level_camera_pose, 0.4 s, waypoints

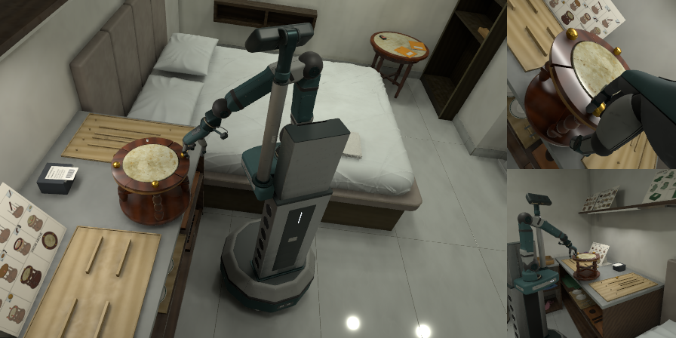R -133 1006 1055, 1 100 1, -96 2 -27, 28, tips 15 14 124, 17 70 125, 6 44 74. Base. Camera 2048, 8 71 70, 99 -11 0
R467751514501600501404502473028t500500500i500500500m500500500 B500500500

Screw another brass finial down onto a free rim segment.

R462752515502600501403502475036i498516500m500500499
